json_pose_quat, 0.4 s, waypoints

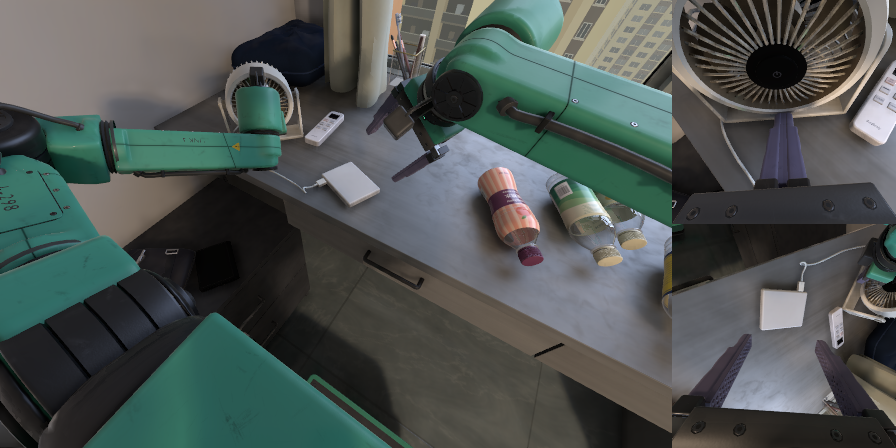R 478 178 131, 22 48 -85, 33 78 53, 80. L 504 489 31, 50 54 -68, 74 -67 1, 0. Camera 116 43 416, 52 34 -79, 54 -84 0
{"right": {"position": [0.478, 0.178, 0.131], "rotation": [0.059, 0.193, 0.942, 0.269], "gripper": 0.080}, "left": {"position": [0.504, 0.489, 0.031], "rotation": [0.160, -0.836, -0.373, -0.369], "gripper": 0.000}}

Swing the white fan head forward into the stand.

{"right": {"position": [0.479, 0.178, 0.131], "rotation": [0.058, 0.193, 0.941, 0.273]}, "left": {"position": [0.506, 0.491, 0.030], "rotation": [0.160, -0.836, -0.373, -0.371]}}
